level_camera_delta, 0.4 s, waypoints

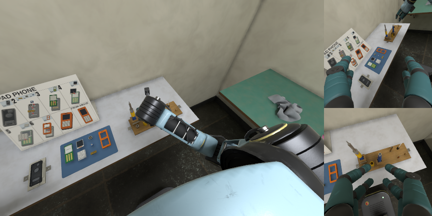R -56 477 341, -10 82 56, 98 0 18, 29, tips 19 -23 131, 19 23 131, -19 19 131, -19 -18 131. L -450 337 -12, 28 55 79, 83 28 -49, 112, tips 19 66 131, 19 -66 131, -19 -66 131, -19 66 131. Base. Head -28 52. Camera 703, 0 79 61, 100 0 0

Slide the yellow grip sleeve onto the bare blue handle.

R447653545489550500499t500500500i500500501m500500500r500500500 L499500500 B500500500
